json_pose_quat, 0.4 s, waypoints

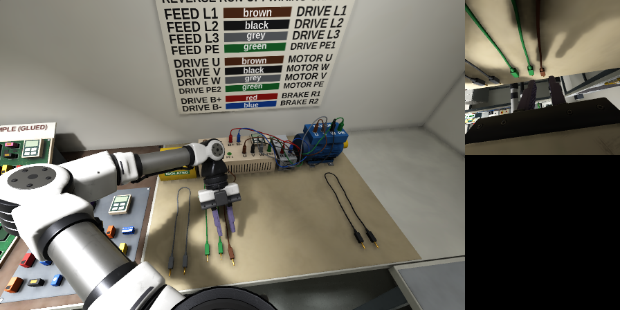R 531 -18 54, -69 -13 -71, 19 -98 0, 26. Base. Head -6 43. Camera 252 -8 607, 72 -7 -69, -10 -100 0
{"arm": {"position": [0.531, -0.018, 0.054], "rotation": [0.036, 0.921, 0.089, -0.378], "gripper": 0.026}, "base": [0.000, 0.000, 0.000], "head": [-0.099, 0.759]}

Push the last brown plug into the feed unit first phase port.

{"arm": {"position": [0.496, -0.025, 0.034], "rotation": [0.032, 0.922, 0.079, -0.378], "gripper": 0.016}}
